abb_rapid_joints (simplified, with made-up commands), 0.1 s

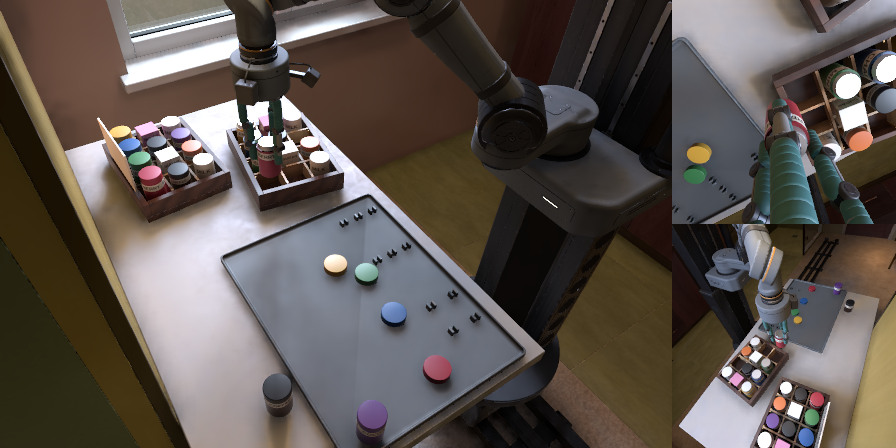R joints -5 50 37 74 -23 82 -78, 525 -283 158, 0 1 -100, 18 -98 -1, 44. Torso joints 719. Camera 853 464 779, -38 -58 -72, -84 53 2
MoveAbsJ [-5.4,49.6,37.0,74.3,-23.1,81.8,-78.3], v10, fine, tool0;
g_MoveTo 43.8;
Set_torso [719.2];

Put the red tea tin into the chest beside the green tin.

MoveAbsJ [-2.7,49.9,39.4,73.8,-22.7,79.0,-81.2], v300, fine, tool0;
g_MoveTo 40.9;
